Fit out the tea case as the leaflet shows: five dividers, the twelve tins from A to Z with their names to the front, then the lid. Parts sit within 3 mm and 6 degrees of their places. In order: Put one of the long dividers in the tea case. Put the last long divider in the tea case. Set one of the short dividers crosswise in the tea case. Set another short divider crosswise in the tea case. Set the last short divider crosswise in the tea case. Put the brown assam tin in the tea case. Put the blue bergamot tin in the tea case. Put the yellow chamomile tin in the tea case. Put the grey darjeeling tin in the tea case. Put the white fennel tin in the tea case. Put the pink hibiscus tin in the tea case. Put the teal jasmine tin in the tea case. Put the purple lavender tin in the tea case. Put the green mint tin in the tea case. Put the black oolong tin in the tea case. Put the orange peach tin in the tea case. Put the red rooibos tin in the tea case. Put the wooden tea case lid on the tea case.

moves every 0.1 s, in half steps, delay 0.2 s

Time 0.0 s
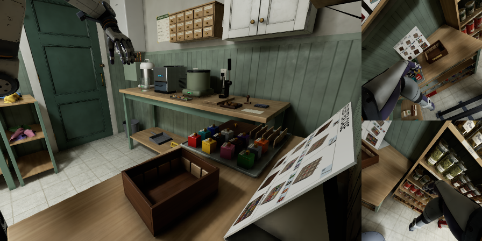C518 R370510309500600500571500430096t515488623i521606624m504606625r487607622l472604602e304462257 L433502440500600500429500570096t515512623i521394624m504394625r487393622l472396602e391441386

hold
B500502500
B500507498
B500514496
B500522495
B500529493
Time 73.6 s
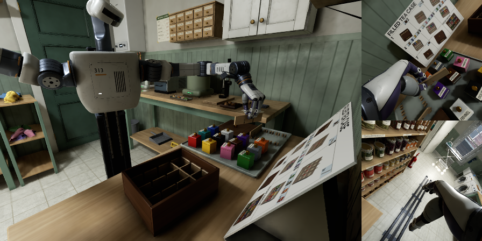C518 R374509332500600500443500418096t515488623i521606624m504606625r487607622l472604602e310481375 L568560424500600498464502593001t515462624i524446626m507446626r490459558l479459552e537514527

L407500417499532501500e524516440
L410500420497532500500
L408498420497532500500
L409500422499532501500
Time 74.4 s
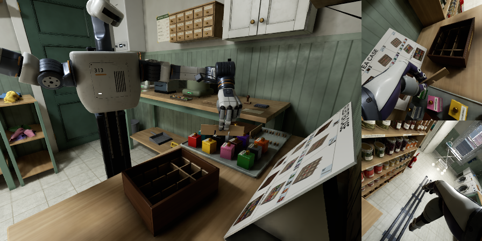C518 R374510332500600500443500418096t515488623i521606624m504606625r487607622l472604602e310481375 L531560392498600496508504600001t515462624i524446626m507446626r490459558l479459552e544523498

L409500419497532500500e495512398
L408500420500532500500
L409500422499532499500
L408504420497532500500
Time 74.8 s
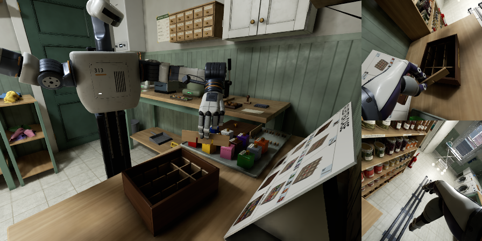C518 R374509332500600500443500418096t515488623i521606624m504606625r487607622l472604602e310481375 L512560375498600496531505595001t515462624i524446626m507446626r490459558l479459552e543525478

L415512424497530500500
L421520430499528501500
L438524446499522501500
L458520463499514501500
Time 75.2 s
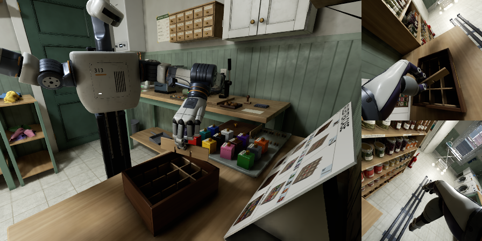C518 R374510332500600500443500418096t515488623i521606624m504606625r487607622l472604602e310481375 L495562360497600496550505586001t515462624i524446626m507446626r490459558l479459552e537528458

L480512481499506499500
L493504493499502499500
Lt502491498r500498499l500499500
hold
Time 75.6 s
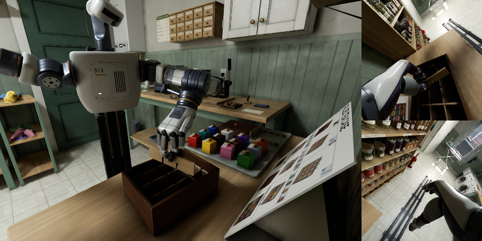C518 R374510332500600500443500418096t515488623i521606624m504606625r487607622l472604602e310481375 L489565355497600496556505583001t515462624i524446626m507446626r490459558l479459552e534530452

L500500500
hold
hold
L500500500500500497500
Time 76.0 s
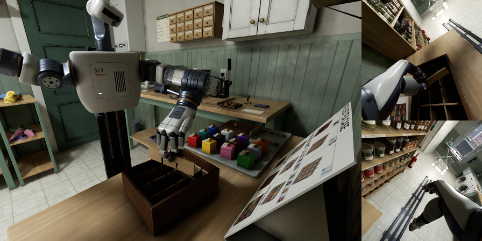C518 R374510332500600500443500418096t515488623i521606624m504606625r487607622l472604602e310481375 L489565355497600495556506583001t516462625i524446626m507446626r490457557l478458552e534530452

L499504499500500494500
L499510499500498494500
L499520499500498494500e501496501
L499530501
L500534500
